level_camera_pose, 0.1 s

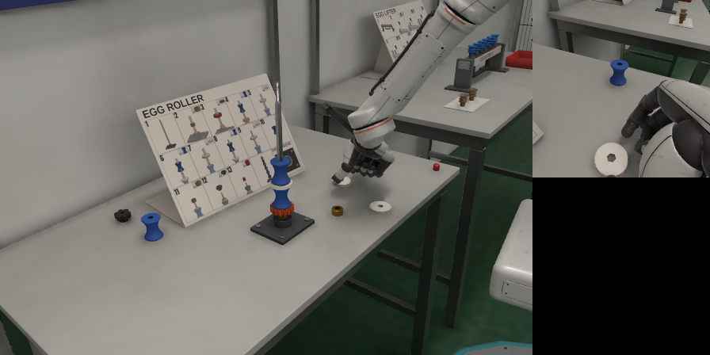R 185 590 1181, -37 88 29, 64 2 76, 37, tips 21 26 165, 22 107 167, 9 62 106, -14 57 94, -31 56 85. Base. Camera 617, -2 44 90, 100 5 0
R546647545463588529564502576037t500500500i500500500m500500500r500500500l500500500 B500500500

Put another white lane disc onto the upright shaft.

R545651547461588526559502581038l501500499
